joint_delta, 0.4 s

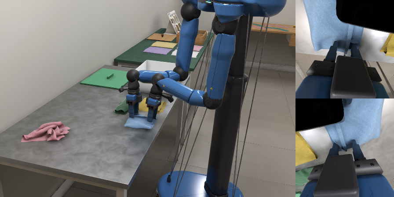R joints -16 0 101 7 -100 -126, 418 -92 826, -2 12 -99, 60 80 9, 45. L joints -48 -4 105 -6 -98 11, 329 -27 826, 12 2 -99, -59 -80 -9, 45. Torso joints 722. Base. Camera 753 1527 1612, -23 -90 -38, -97 23 4

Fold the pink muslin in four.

R533463545501488469500 L450512493497489549500 B500500500
